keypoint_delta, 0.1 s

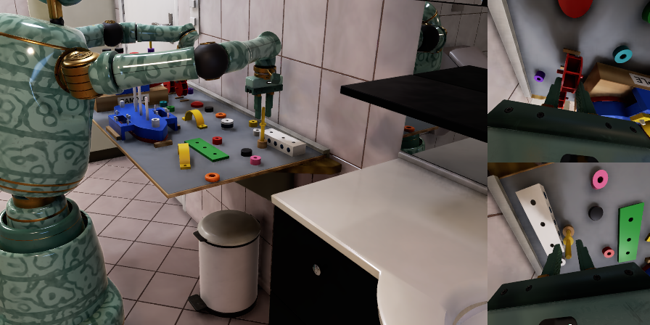R 69 446 1392, 0 100 0, -84 0 -54, 28. L -257 466 1914, -20 93 32, -85 0 -53, 27. Base. Camera 1331, 1 40 91, 100 -2 0

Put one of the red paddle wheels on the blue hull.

R500500500 L496482458504500501497500496 B500500500
